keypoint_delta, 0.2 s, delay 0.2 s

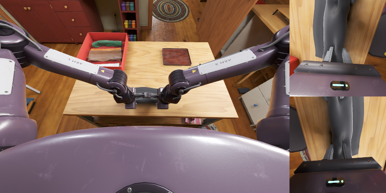R 80 581 275, -15 94 32, 0 -32 95, 29. L -61 582 277, 14 93 33, 1 33 -94, 29. Base. Head 0 63. Camera 604, 0 89 46, 100 0 0

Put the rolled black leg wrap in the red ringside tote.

R501481509501500489501510479 L500482509498501488498510481 B500500500 E500500
